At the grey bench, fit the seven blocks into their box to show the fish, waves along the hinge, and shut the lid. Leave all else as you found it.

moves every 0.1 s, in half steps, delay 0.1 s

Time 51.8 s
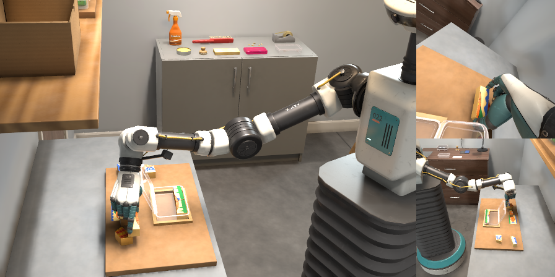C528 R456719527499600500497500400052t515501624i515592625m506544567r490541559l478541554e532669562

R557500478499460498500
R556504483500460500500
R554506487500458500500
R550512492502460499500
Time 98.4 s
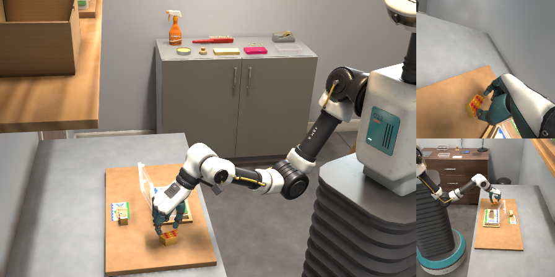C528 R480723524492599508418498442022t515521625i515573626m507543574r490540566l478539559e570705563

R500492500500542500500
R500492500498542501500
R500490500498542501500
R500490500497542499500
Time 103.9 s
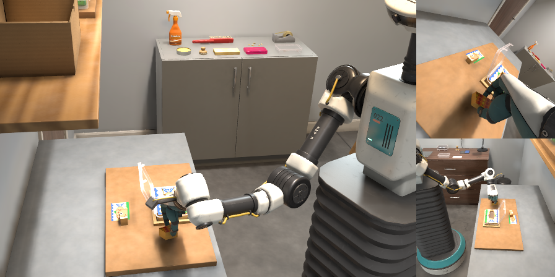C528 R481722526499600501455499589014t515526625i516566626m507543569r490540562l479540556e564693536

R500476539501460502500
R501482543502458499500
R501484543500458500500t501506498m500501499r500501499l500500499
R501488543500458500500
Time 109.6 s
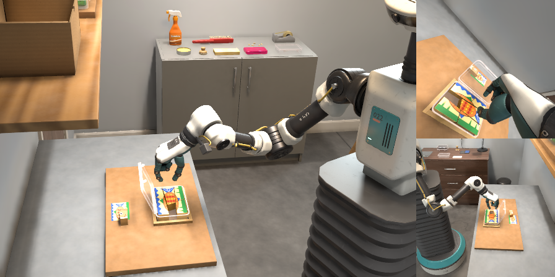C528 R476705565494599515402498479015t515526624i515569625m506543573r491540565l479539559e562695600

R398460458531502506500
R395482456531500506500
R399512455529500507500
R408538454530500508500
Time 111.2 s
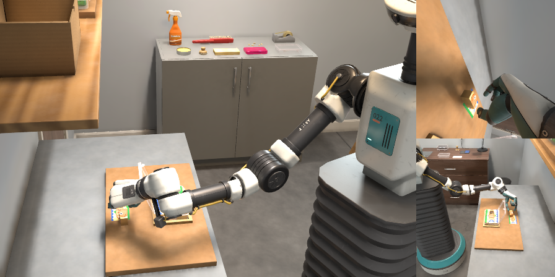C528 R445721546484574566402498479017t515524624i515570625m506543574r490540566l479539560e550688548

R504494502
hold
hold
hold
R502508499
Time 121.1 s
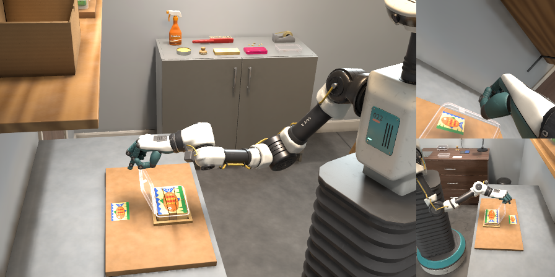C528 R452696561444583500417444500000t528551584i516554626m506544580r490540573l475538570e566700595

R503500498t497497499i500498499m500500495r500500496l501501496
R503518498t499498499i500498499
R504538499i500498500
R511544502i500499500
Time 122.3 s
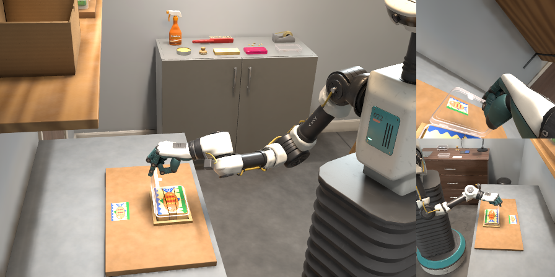C528 R467702564441581500419441500000t521544580i517548625m506544574r490540566l477539560e579701605

R559510508
R556520508499500503500
R553526507499500503500
R551534507501500504500
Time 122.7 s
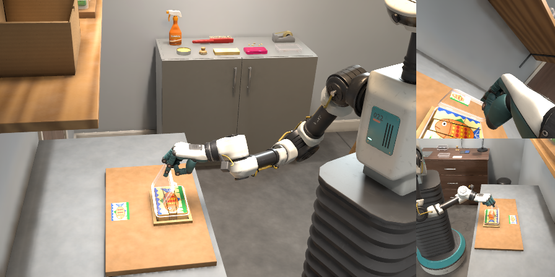C528 R478704565439580500420439500000t521544580i517548625m506544574r490540566l477539560e588700613

R545540505
R539546504501500504500
R534548503
R526546502
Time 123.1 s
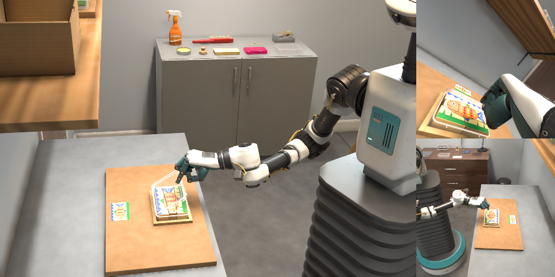C528 R487712567437578500422437500000t521544580i517548625m506544574r490540566l477539560e598700616

R517540500501500502500
R509532499499500503500
R506526498
R503520498
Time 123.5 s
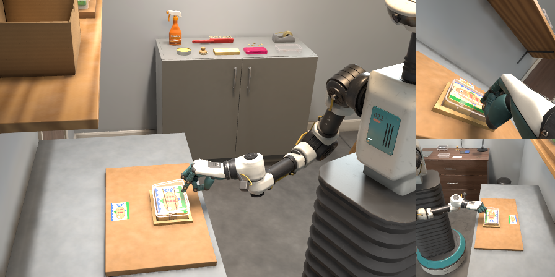C528 R491720568436577501423436500000t521544580i517548625m506544574r490540566l477539560e604701616

R503516498
R502514499
R499514498
R499514498
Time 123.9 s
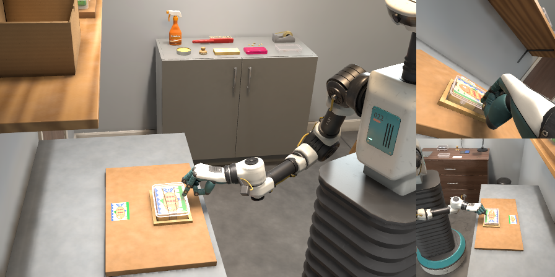C528 R491723568435576500424435501000t521544580i517550625m506544574r490540566l477539560e605701615

R497514499
R497510499
Ri501496499
hold
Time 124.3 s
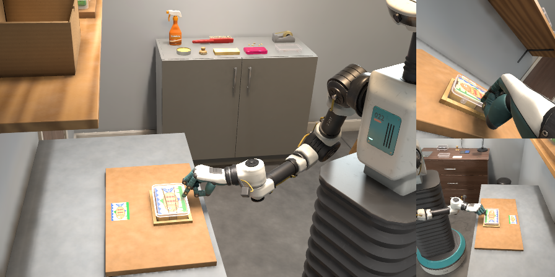C528 R491724568435576500424435501000t521544580i517551625m506544574r490540566l477539560e605701615

Ri501495498
Ri501494498
R497500499
R497486499
R500470500502502499500
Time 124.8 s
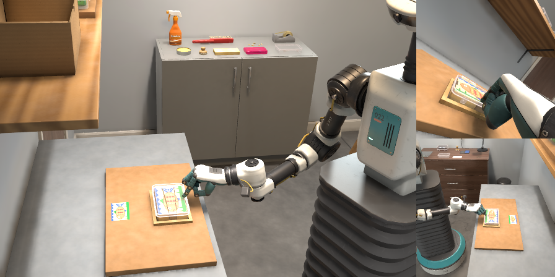C528 R491724568435576500424435501000t521544580i517549625m506544574r490540566l477539560e605701615

R507458500502504503500i500496499
R517448500500506507500i499500500
R528440502501510509500i500502501
R537434504500510510500i499503501
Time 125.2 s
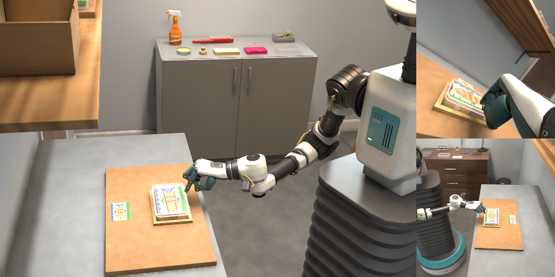C528 R492718568434575502425434502000t521544580i518545623m506544574r490540566l477539560e605700616

R539432504501512509500
R541432503501512509500
R540432502502512511500
R542434501502512511500
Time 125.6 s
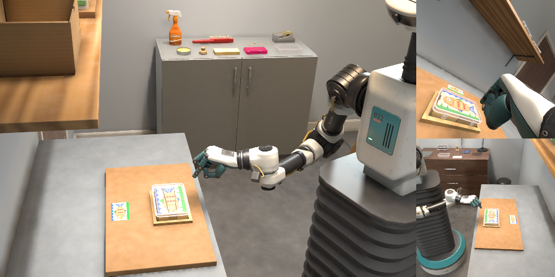C528 R499705570430571507429430507000t521544580i517547624m506544574r490540566l477539560e609699617

R540434499502510511500
R535442498501510509500
R528454498501510509500
R517470496
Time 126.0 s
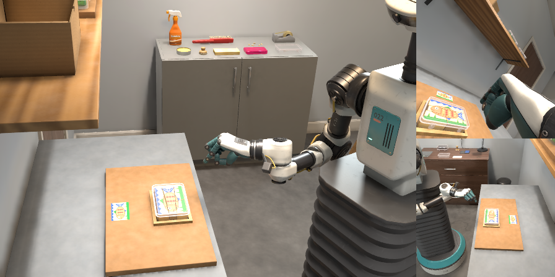C528 R507693571426566513435425511000t521544580i517547624m506544574r490540566l477539560e616701613

R507484495
hold
hold
hold
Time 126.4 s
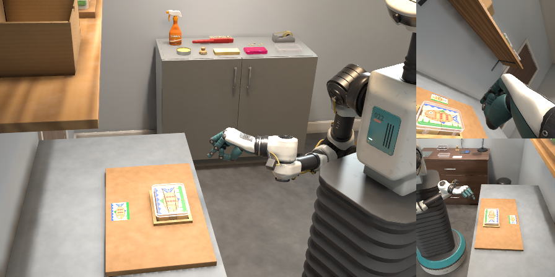C528 R509689571425564515437423513000t521544580i517547624m506544574r490540566l477539560e618703610

hold
hold
hold
R498500494
hold
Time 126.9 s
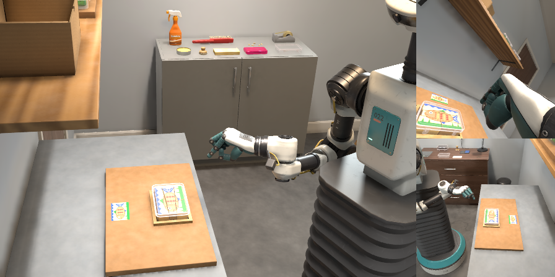C528 R509689571425564515437423513000t521544580i517547624m506544574r490540566l477539560e618703610

R498498494
hold
hold
hold
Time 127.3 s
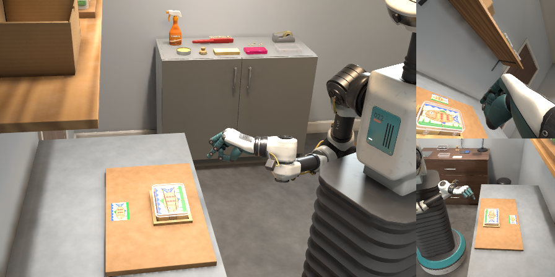C528 R509689570425564515437424513000t521544580i517547624m506544574r490540566l477539560e618703609

Rt499501506i499508502m500500503
Rt498495525i498522504m499501518r500498511l501498503
Rt496473541i500544503m498520540r499509538l501497523
Rt495448535i502550499m498553545r497538553l498521545
Rt496453518i504538496m499553530r498565541l493558540
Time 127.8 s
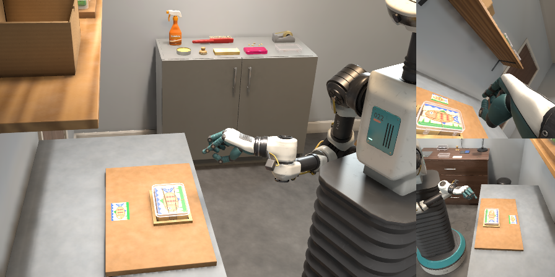C528 R509689570425564515437424513019t518530615i516576629m505553606r489541593l479535575e618703609

Rt498469502r499556517l493564517
Rt499488498i503508497m500518500r500526502l498540498
Rt500495499m500510500r500511498l500517494
hold
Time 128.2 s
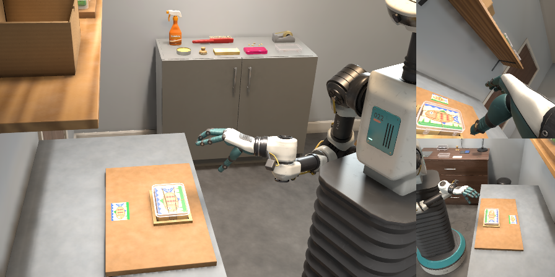C528 R509689570425564515437424513096t515489623i520601626m504602625r488602623l472599605e618703609

Rl500504498
hold
hold
hold
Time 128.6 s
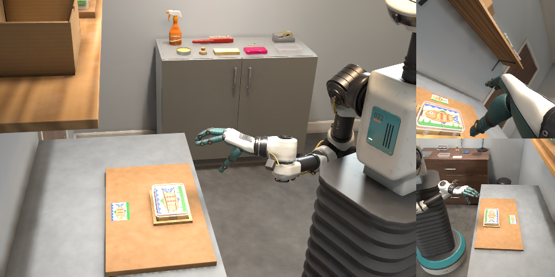C528 R509689570425564515437424513096t515488623i521601626m504606626r488607622l472604602e618703609

hold
hold
hold
hold
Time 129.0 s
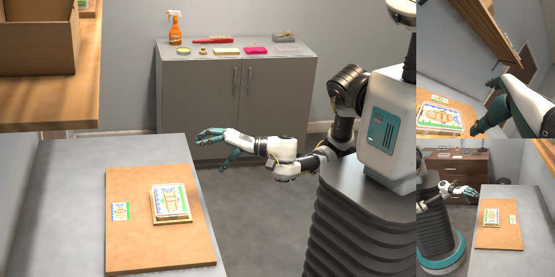C528 R509689570425564515437424513096t515488623i521601626m504606626r488607622l472605602e618703609

hold
hold
hold
hold
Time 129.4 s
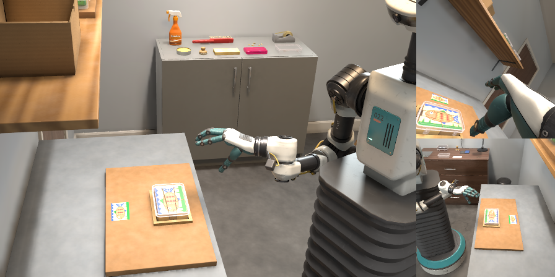C528 R509689570425564515437424513096t515488623i521601626m504606626r488607622l472605602e618703609

done
